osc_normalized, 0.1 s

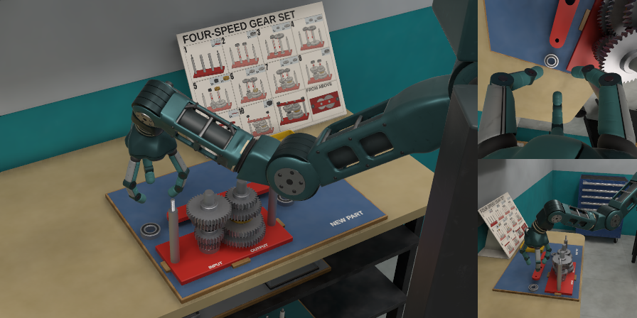R 328 505 136, 0 -1 -100, -94 -35 1, 53, tips 0 -35 152, 30 17 152, -29 17 152. Base. Camera -778 336 989, 82 0 -58, 2 -100 2

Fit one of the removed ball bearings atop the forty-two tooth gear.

[0.007, 0.020, -0.109, 0.000, 0.000, 0.000, 0.35, 0.000, 0.000, 0.000, 0.000, 0.000, 0.000, 0.000, 0.000, 0.000, 0.000, 0.000, 0.000]
